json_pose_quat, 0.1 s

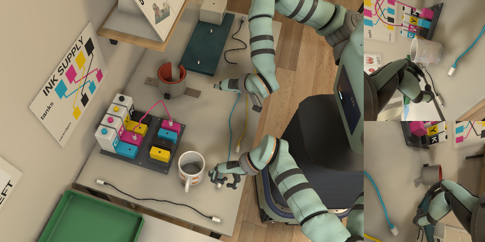R 493 -116 879, -9 -51 -86, 98 -17 0, 22, tips 13 15 90, 14 62 92, 6 36 62. L 536 245 879, 14 46 -88, -96 29 0, 14, tips 14 -21 91, 14 -58 91, 6 -37 62. Base. Camera 652 519 1739, 1 -50 -87, -100 -1 0
{"right": {"position": [0.493, -0.116, 0.879], "rotation": [0.172, 0.738, 0.620, -0.204], "gripper": 0.022, "thumb": [0.013, 0.015, 0.090], "index": [0.014, 0.062, 0.092], "middle": [0.006, 0.036, 0.062]}, "left": {"position": [0.536, 0.245, 0.879], "rotation": [0.201, -0.579, 0.777, 0.147], "gripper": 0.014, "thumb": [0.014, -0.021, 0.091], "index": [0.014, -0.058, 0.091], "middle": [0.006, -0.037, 0.062]}, "base": [0.000, 0.000, 0.000]}

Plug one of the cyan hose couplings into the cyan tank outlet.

{"right": {"position": [0.465, -0.138, 0.867], "rotation": [0.210, 0.730, 0.597, -0.259], "gripper": 0.018, "thumb": [0.013, 0.016, 0.090], "index": [0.014, 0.058, 0.092], "middle": [0.006, 0.037, 0.062]}, "left": {"position": [0.533, 0.233, 0.869], "rotation": [0.259, -0.545, 0.777, 0.180], "thumb": [0.014, -0.020, 0.090]}}
